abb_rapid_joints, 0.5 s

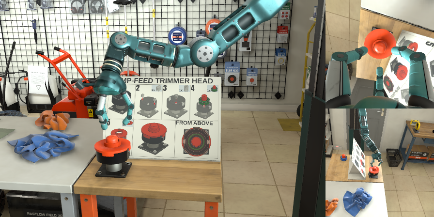R joints 1 45 59 36 -84 119, 645 59 1023, 1 1 -100, -46 -89 -2, 66, tips 0 -42 153, 35 20 153, -36 21 152. Torso joints 804. Base. Camera 562 1108 1385, -7 -95 -30, -100 8 -2
MoveAbsJ [0.7,45.1,59.0,35.8,-83.8,119.4], vmax, fine, tool0;
g_MoveTo 65.7;
Set_thumb [0.0,-41.6,152.7];
Set_index [35.2,20.3,152.6];
Set_middle [-35.7,20.6,152.5];
Set_torso [804.5];
Set_base [0.0,0.0,0.0];

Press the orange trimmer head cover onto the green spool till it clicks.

MoveAbsJ [1.0,42.1,71.8,35.7,-92.1,125.1], vmax, fine, tool0;
g_MoveTo 66.1;
Set_thumb [0.0,-41.6,152.6];
Set_index [35.3,20.0,152.5];
Set_middle [-35.6,20.4,152.5];
Set_base [0.1,0.0,0.0];
